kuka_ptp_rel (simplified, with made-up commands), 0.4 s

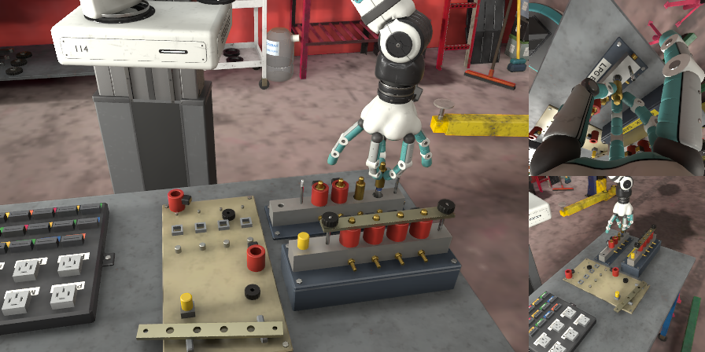R joints -65 47 89 0 44 64, 309 543 964, 0 0 -100, 100 3 0, 13, tips 0 -14 146, 90 -29 145, 9 12 146, -8 12 146, -89 -29 145. Torso joints 804. Camera 1068 368 1477, -81 -5 -58, -6 100 1

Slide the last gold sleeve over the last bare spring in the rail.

PTP_REL {A1 0.01, A2 1.64, A3 -0.47, A4 0.00, A5 -1.18, A6 -0.02}
GRIP(0.1)
